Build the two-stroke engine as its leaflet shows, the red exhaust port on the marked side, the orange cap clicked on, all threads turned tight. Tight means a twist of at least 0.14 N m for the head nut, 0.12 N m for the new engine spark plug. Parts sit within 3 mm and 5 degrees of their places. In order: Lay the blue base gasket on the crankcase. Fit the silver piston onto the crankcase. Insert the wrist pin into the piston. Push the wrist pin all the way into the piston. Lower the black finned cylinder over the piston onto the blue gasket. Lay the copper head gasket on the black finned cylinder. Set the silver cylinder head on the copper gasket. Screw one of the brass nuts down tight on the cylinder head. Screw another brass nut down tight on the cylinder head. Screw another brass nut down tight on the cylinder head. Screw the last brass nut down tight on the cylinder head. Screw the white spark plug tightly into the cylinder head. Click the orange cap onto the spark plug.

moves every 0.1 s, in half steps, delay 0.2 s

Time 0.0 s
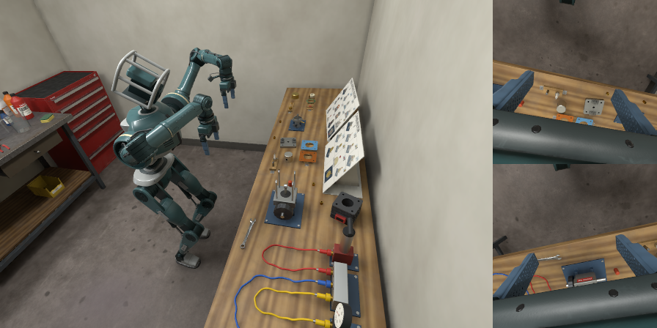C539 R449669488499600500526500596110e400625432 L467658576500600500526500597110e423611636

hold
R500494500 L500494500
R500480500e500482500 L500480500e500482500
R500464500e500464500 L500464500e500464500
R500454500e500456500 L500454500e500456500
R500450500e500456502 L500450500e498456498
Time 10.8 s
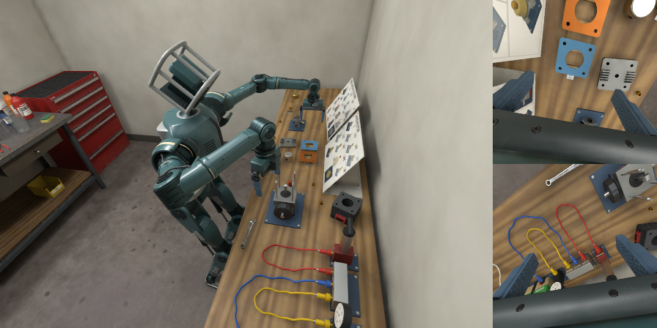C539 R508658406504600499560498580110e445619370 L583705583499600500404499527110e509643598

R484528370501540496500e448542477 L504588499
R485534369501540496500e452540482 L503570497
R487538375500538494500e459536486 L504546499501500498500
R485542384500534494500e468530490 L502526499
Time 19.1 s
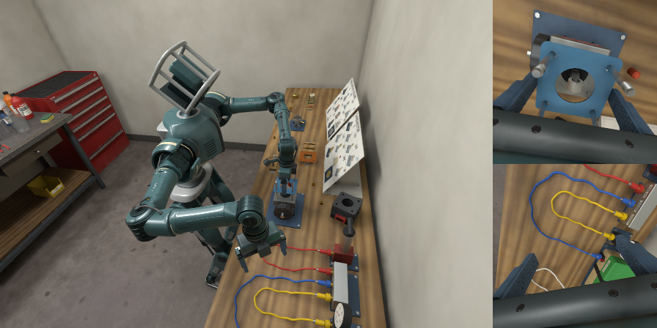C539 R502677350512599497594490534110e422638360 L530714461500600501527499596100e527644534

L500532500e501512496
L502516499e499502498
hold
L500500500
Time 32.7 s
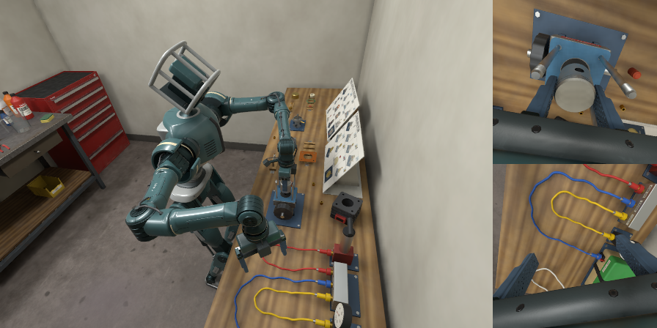C539 R502677350512599497594490534110e422638360 L530712460500600501527499596050e527643534

L500500500500500500500
hold
hold
hold
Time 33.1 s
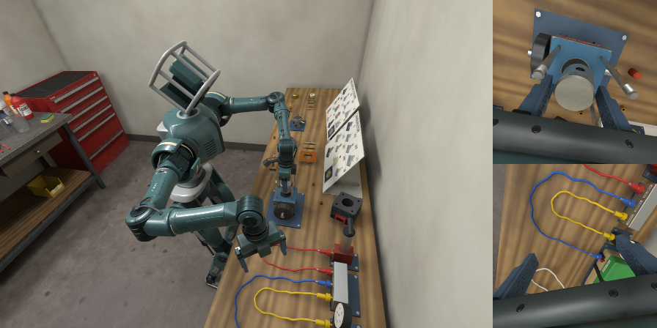C539 R502677350512599497594490534110e422638360 L530712460500600500526499597062e527643534

hold
hold
hold
hold
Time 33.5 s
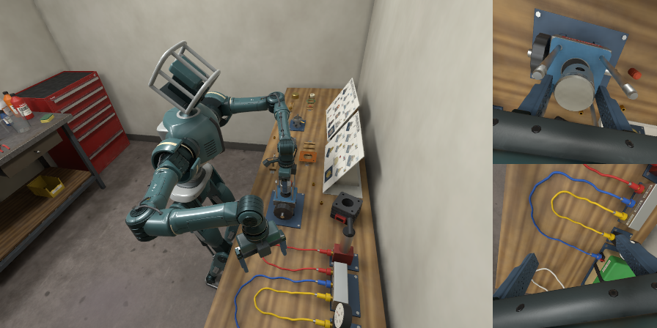C539 R502677350512599497594490534110e422638360 L530712460500600501526499597062e527643534

hold
hold
hold
hold
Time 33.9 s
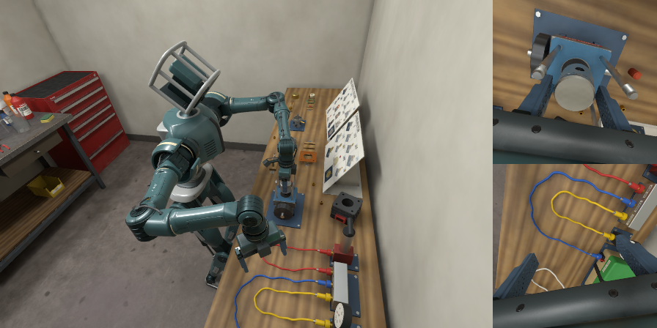C539 R502677350512599497594490534110e422638360 L530712460500600501526499597062e527643534

L500486500
L500470500
L500450500
L500432500e495460503
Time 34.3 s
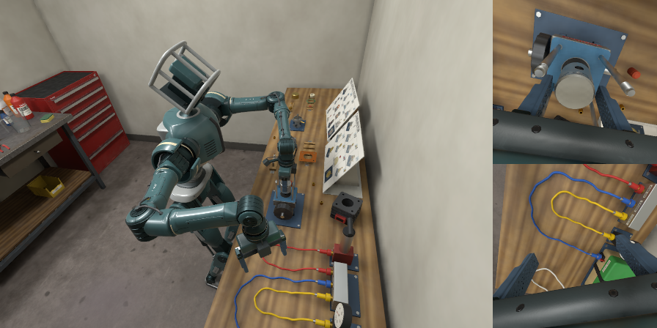C539 R502677350512599497594490534110e422638360 L530709460500600500526499597062e527642535

L500422500
L498424501
L500438500
L500456500
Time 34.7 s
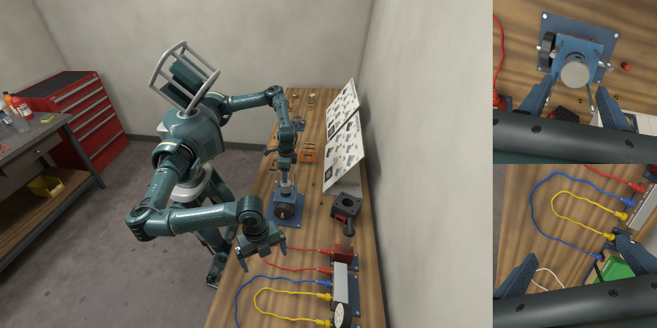C539 R502677350512599497594490534110e422638360 L530693460501600500526499597062e525634535

L500478500
hold
hold
hold
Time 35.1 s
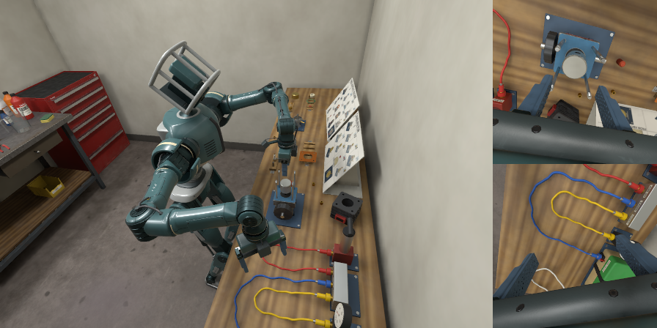C539 R502677350512599497594490534110e422638360 L530687460500600501526499597062e525631535

hold
hold
hold
hold
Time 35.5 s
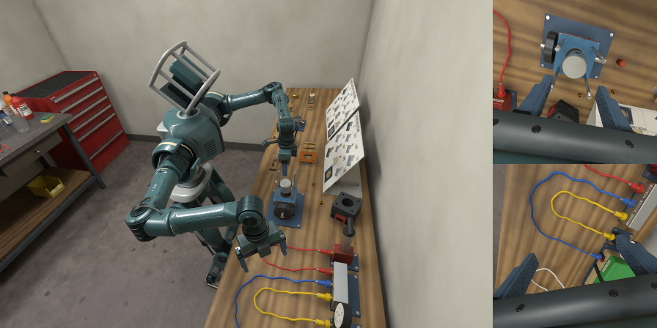C539 R502677350512599497594490534110e422638360 L530688460500600501526499597062e525631535

hold
hold
hold
hold
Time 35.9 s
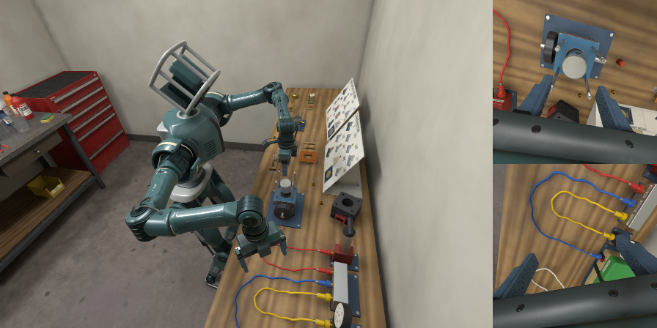C539 R502677350512599497594490534110e422638360 L530688460500600501526499597062e525631535

hold
B499500500
B492499500
B479497500
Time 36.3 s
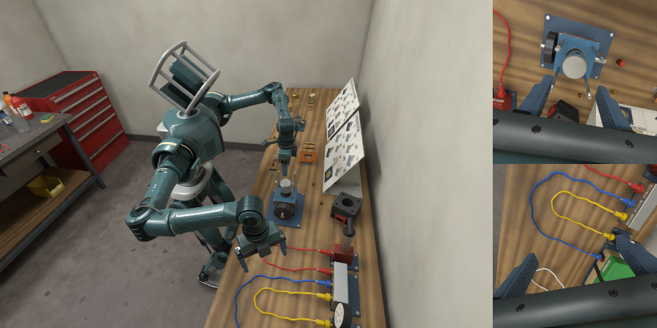C539 R502677350512599497594490534110e422638360 L530688460500600501526499597062e525631535

B464495500
B453493500
B446492500
L498500501 B446492500
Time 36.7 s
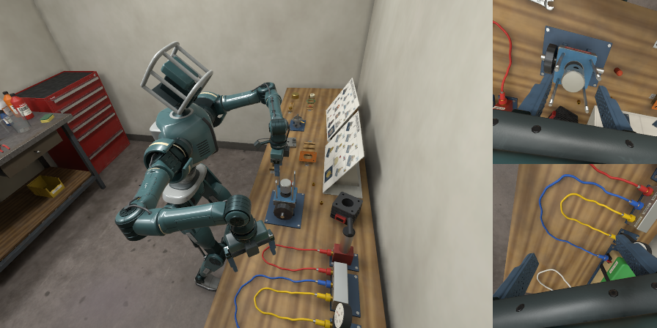C539 R491677352511599497594490534110e414638361 L519688462500600501526499597062e517631537

B449492500
B459494500
B473496500
B489498500
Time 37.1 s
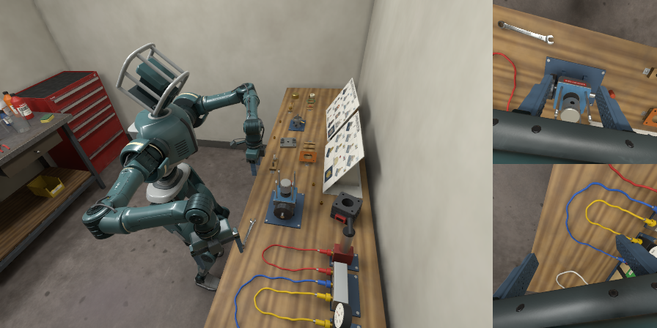C539 R465677355512599497593490534110e386638364 L493687465501600501526499597062e489631540

hold
hold
hold
hold
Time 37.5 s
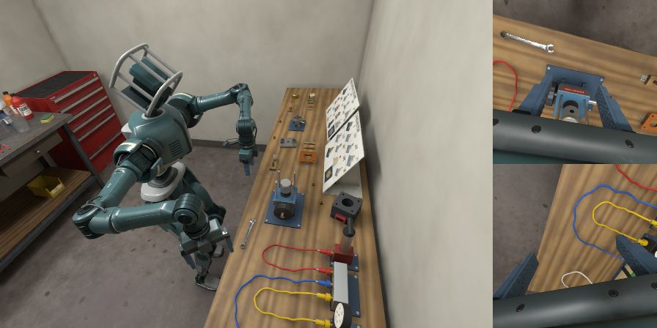C539 R463677355512599497594490534110e383638365 L491688465500600501526499597062e486631540

hold
hold
hold
hold
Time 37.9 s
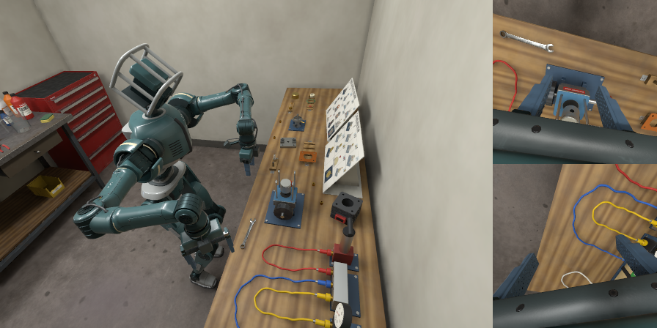C539 R463677355512599497594490534110e384638365 L491688465500600501526499597062e486631540

L503504510499500496500
L507510525498500492495
L515522550496500486500
L522532573495500481500
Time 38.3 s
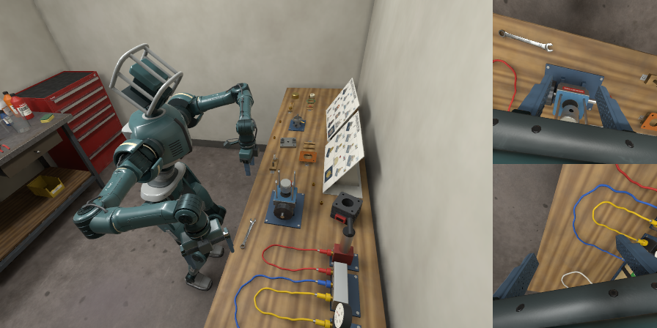C539 R463677355512599497594490534110e384638365 L492689467503600500526499597062e487631543

L527542594493500475495
L531550606492502471500e492510616
L532554611492502469495e482516619
L534554611491500467500e473526623
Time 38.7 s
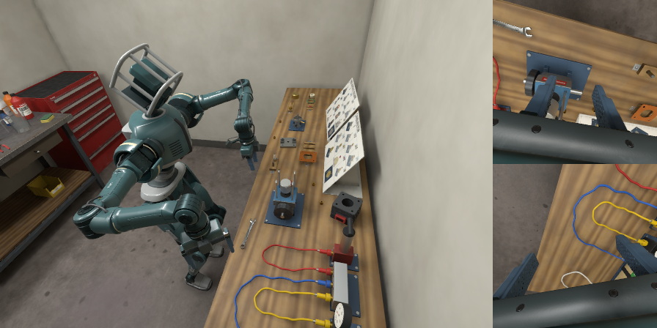C539 R463677355512599497594490534110e384638365 L497696484519598495526499596052e487633558

L532556611491500467495e463536618
L532556610492500469500e452540614
L532558610492500469495e440550609
L531562608492500469500e430550608
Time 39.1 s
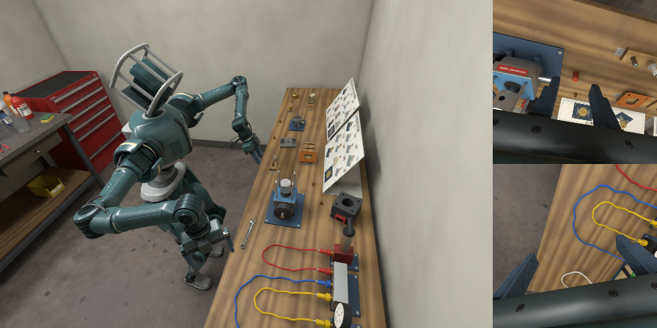C539 R463677355512599497594490534110e384638365 L504708508541590488527500596042e482638584

L530564602492502471495
L527566592495502472500
L523564577496500476500
L517554555495500483500
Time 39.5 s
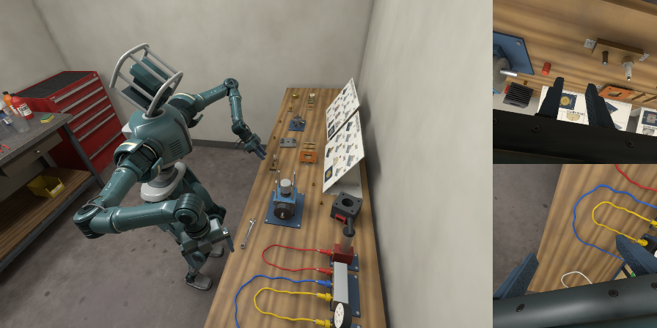C539 R463677355512599497594490534110e384638365 L510722531560578482528501596032e467649607

L509540535497500490500
L504524515
L502512506
hold
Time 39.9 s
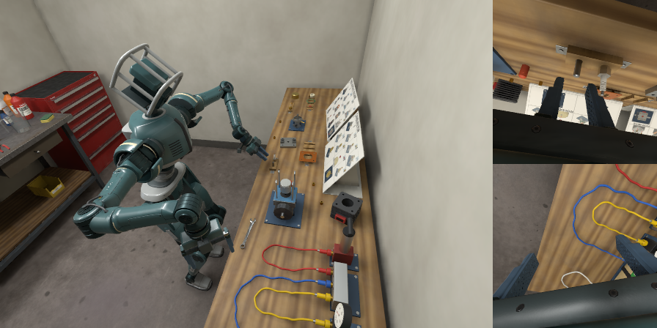C539 R463677355512599497594490534110e384638365 L513733541567571480528500596032e458655615

hold
hold
hold
L504498499499500498500
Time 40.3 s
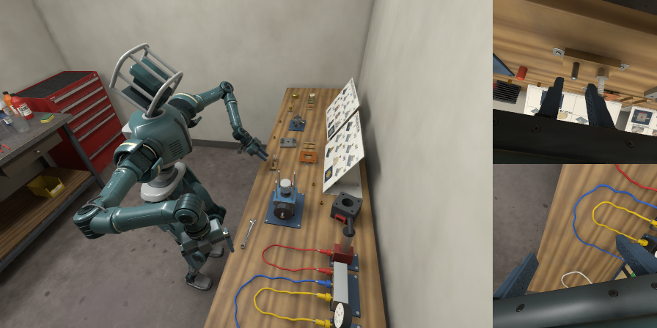C539 R463677355512599497594490534110e384638365 L513734541568571480528500596032e457656615

hold
L502498499
hold
hold
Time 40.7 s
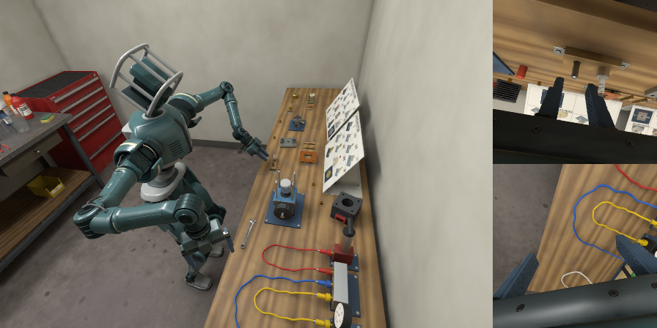C539 R463677355512599497594490534110e384638365 L513733541568570480528500596032e458656614

hold
hold
hold
hold
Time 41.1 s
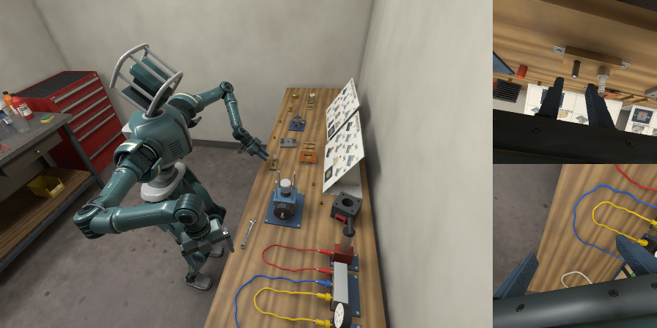C539 R463677355512599497594490534110e384638365 L513733541568570480528500596032e458656614

hold
hold
hold
hold
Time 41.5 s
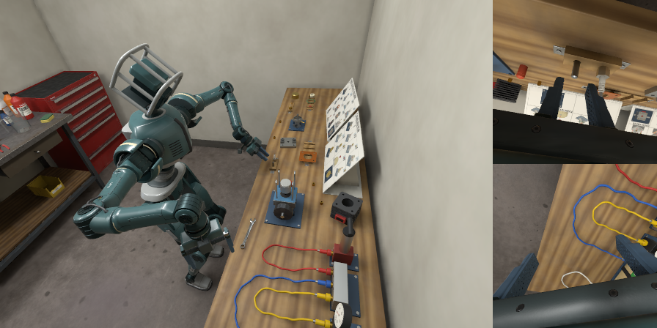C539 R463677355512599497594490534110e384638365 L513733541568570480528500596032e458656614

hold
hold
L505506497
L511512495
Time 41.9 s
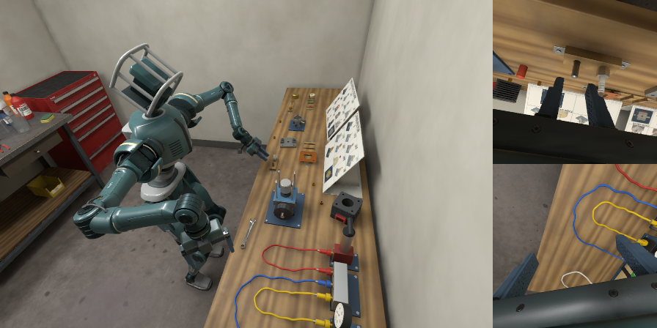C539 R463677355512599497594490534110e384638365 L513733541568570480528500596032e458656614

L521522494502500501500
L531530494e531504475
L533530491e530506473
L527526493e523510477
